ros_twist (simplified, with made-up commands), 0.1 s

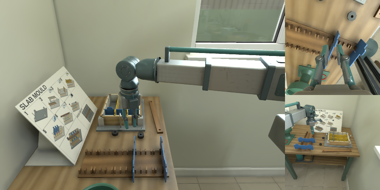R 261 676 141, 0 0 -100, 40 -92 0, 19. Base. Camera -334 623 567, 89 1 -45, 1 -100 1

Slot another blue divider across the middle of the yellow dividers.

twist: {linear: {x: -0.147, y: -0.041, z: -0.080}, angular: {x: -0.04, y: -0.02, z: -0.75}}
gripper: {position: 0.019}
cmd_vel: {linear: {x: 0.000, y: 0.000}, angular: {z: 0.00}}
